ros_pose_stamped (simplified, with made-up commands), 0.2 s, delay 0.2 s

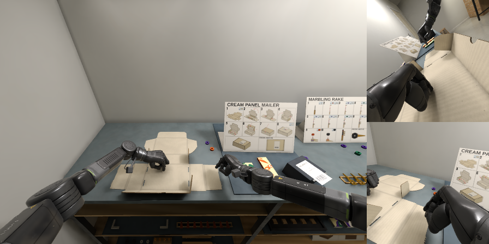R 520 -171 68, 27 53 -81, 95 0 31, 0, tips 21 44 80, 17 48 125, 6 44 74, -10 40 66, -22 39 60. L 550 101 15, 4 -34 -94, -11 93 -34, 0, tips 21 -44 80, 18 -41 122, 6 -44 74, -10 -40 66, -22 -39 60. Base. Head 0 35. Camera 77 -2 652, 82 0 -57, 0 -100 0
right_pose: {position: {x: 0.5199, y: -0.1707, z: 0.0677}, orientation: {x: -0.641, y: -0.702, z: -0.299, w: 0.084}}
right_gripper: {position: 0.0000}
right_thumb: {thumb_x: 0.0210, thumb_y: 0.0440, thumb_z: 0.0804}
right_index: {index_x: 0.0171, index_y: 0.0483, index_z: 0.1247}
right_middle: {middle_x: 0.0062, middle_y: 0.0440, middle_z: 0.0744}
right_ring: {ring_x: -0.0098, ring_y: 0.0401, ring_z: 0.0663}
right_little: {little_x: -0.0224, little_y: 0.0388, little_z: 0.0601}
left_pose: {position: {x: 0.5499, y: 0.1014, z: 0.0148}, orientation: {x: -0.059, y: 0.983, z: -0.172, w: 0.012}}
left_gripper: {position: 0.0000}
left_thumb: {thumb_x: 0.0209, thumb_y: -0.0441, thumb_z: 0.0802}
left_index: {index_x: 0.0183, index_y: -0.0415, index_z: 0.1218}
left_middle: {middle_x: 0.0059, middle_y: -0.0439, middle_z: 0.0745}
left_ring: {ring_x: -0.0102, ring_y: -0.0399, ring_z: 0.0662}
left_little: {little_x: -0.0224, little_y: -0.0388, little_z: 0.0601}
base: {forward: 0.0000, left: 0.0000, turn_left: 0.000}
head: {pan: 0.001, tilt: 0.609}

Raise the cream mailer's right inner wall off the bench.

right_pose: {position: {x: 0.5209, y: -0.1978, z: 0.0578}, orientation: {x: -0.648, y: -0.739, z: -0.180, w: -0.015}}
right_thumb: {thumb_x: 0.0214, thumb_y: 0.0438, thumb_z: 0.0804}
right_index: {index_x: 0.0169, index_y: 0.0486, index_z: 0.1251}
right_middle: {middle_x: 0.0063, middle_y: 0.0433, middle_z: 0.0749}
right_ring: {ring_x: -0.0098, ring_y: 0.0401, ring_z: 0.0662}
right_little: {little_x: -0.0224, little_y: 0.0388, little_z: 0.0600}
left_pose: {position: {x: 0.5474, y: 0.1039, z: 0.0011}, orientation: {x: -0.059, y: 0.984, z: -0.166, w: 0.011}}
left_thumb: {thumb_x: 0.0209, thumb_y: -0.0442, thumb_z: 0.0800}
left_index: {index_x: 0.0171, index_y: -0.0405, index_z: 0.1212}
left_middle: {middle_x: 0.0059, middle_y: -0.0439, middle_z: 0.0744}
left_ring: {ring_x: -0.0102, ring_y: -0.0397, ring_z: 0.0661}
left_little: {little_x: -0.0224, little_y: -0.0388, little_z: 0.0600}
base: {forward: 0.0001, left: 0.0001, turn_left: 0.000}
